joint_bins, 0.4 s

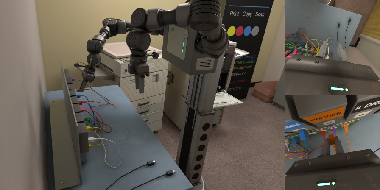R joints 88 25 -111 83 -55 -19 147, 659 -210 180, 40 0 -91, 0 -100 0, 17. L joints 127 39 -124 109 -75 27 -26, 481 319 392, -9 0 -100, 0 100 0, 32. Torso joints 918. Base. Camera 828 1154 789, -36 -83 -43, -93 37 6

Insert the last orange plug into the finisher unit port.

125 119 128 99 135 140 112 0 125 128 128 129 130 125 129 75 134 128 128 128
